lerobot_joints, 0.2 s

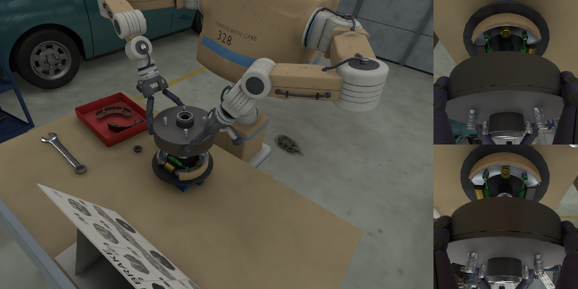R joints 87 30 -92 106 -58 4 -14, 371 -65 194, -1 50 -87, -100 0 1, 126, tips 0 -76 145, 0 77 145. L joints 92 32 -100 109 -52 6 -12, 371 77 194, 0 -50 -87, 100 2 -1, 126, tips 0 76 146, 0 -79 144. Torso joints 576. Base. Camera 881 488 744, -62 -43 -65, -62 78 8
{"right_j1.pos": 87.1, "right_j2.pos": 30.1, "right_j3.pos": -91.9, "right_j4.pos": 106.1, "right_j5.pos": -58.4, "right_j6.pos": 4.0, "right_j7.pos": -14.1, "right_grip.pos": 100, "right_thumb_x.pos": 0.0, "right_thumb_y.pos": -75.9, "right_thumb_z.pos": 145.4, "right_index_x.pos": 0.0, "right_index_y.pos": 77.3, "right_index_z.pos": 145.0, "left_j1.pos": 92.4, "left_j2.pos": 32.3, "left_j3.pos": -100.0, "left_j4.pos": 108.5, "left_j5.pos": -51.7, "left_j6.pos": 5.8, "left_j7.pos": -11.9, "left_grip.pos": 100, "left_thumb_x.pos": 0.0, "left_thumb_y.pos": 76.1, "left_thumb_z.pos": 145.6, "left_index_x.pos": 0.0, "left_index_y.pos": -78.8, "left_index_z.pos": 144.4, "t1.pos": 575.8, "forward.pos": 0.0, "left.pos": 0.0, "turn_left.pos": 0.0}

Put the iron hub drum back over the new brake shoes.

{"right_j1.pos": 87.2, "right_j2.pos": 29.5, "right_j3.pos": -91.1, "right_j4.pos": 106.3, "right_j5.pos": -57.1, "right_j6.pos": 4.0, "right_j7.pos": -13.7, "right_grip.pos": 97, "right_thumb_x.pos": 0.0, "right_thumb_y.pos": -31.1, "right_thumb_z.pos": 151.7, "right_index_x.pos": 0.0, "right_index_y.pos": 8.4, "right_index_z.pos": 147.9, "left_j1.pos": 92.5, "left_j2.pos": 30.7, "left_j3.pos": -99.0, "left_j4.pos": 108.3, "left_j5.pos": -50.4, "left_j6.pos": 5.6, "left_j7.pos": -10.9, "left_grip.pos": 98, "left_thumb_x.pos": 0.0, "left_thumb_y.pos": 30.5, "left_thumb_z.pos": 151.7, "left_index_x.pos": 0.0, "left_index_y.pos": -8.7, "left_index_z.pos": 147.8, "t1.pos": 576.5, "forward.pos": 0.0, "left.pos": 0.2, "turn_left.pos": 0.0}
